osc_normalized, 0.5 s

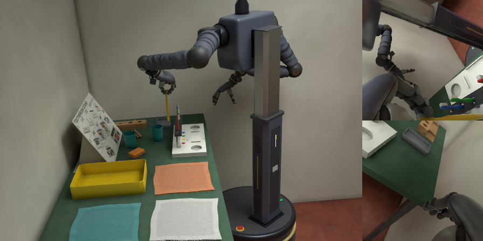R 249 -60 79, 0 0 -100, 71 70 0, 96, tips 15 -12 123, 21 106 124, 4 106 125, -13 107 122, -28 104 102. L 190 420 292, 42 -22 -88, 47 88 1, 6, tips 14 -35 125, 23 -53 124, 7 -58 126, -10 -42 57, -22 -41 52. Base. Camera -1299 1572 906, 71 -59 -38, -66 -75 -7

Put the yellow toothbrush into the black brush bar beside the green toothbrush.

[0.000, 0.000, 0.000, 0.000, 0.000, 0.000, -1.00, 0.000, 0.000, 0.000, 0.000, 0.000, 0.000, 0.000, 0.000, 0.000, 0.000, 0.000, 0.000, 0.000, 0.000, 0.000, -0.199, -0.140, -0.046, 0.006, 0.015, -0.274, 1.00, 0.000, 0.000, 0.000, 0.000, 0.000, 0.000, 0.000, 0.000, 0.000, 0.000, 0.000, 0.000, 0.000, 0.000, 0.000, 0.000, 0.000, 0.000]
